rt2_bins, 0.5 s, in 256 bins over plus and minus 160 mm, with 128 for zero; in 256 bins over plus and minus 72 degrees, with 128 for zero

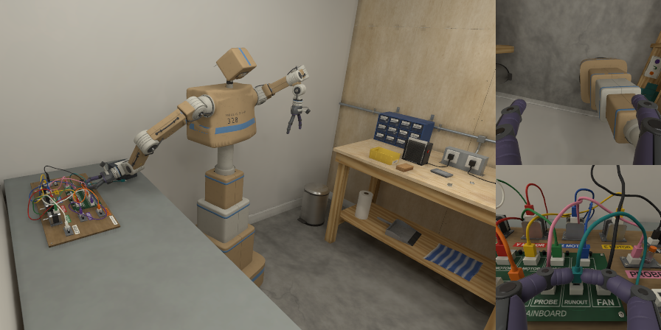R -306 -729 49, -29 -92 -27, -95 30 0, 6, tips 0 -13 129, 0 10 130. L 313 262 295, 0 0 -100, 0 -100 0, 126, tips 0 75 146, 0 -74 147. Base. Camera 1184 -1415 814, -54 75 -38, 80 60 6

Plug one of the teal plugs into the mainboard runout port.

0 128 128 124 131 127 128 255 128 128 128 128 128 128 128 128 128 128 128 128 0 128 128 128 128 128 128 128 128 128
